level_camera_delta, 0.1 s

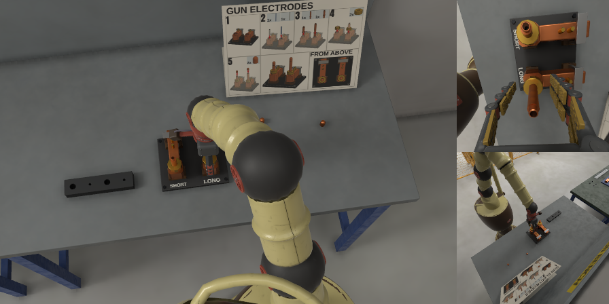R -57 1318 538, 0 100 0, -9 0 100, 70. Camera 1428, 0 92 39, 100 0 0

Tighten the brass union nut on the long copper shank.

R500500500499447500500
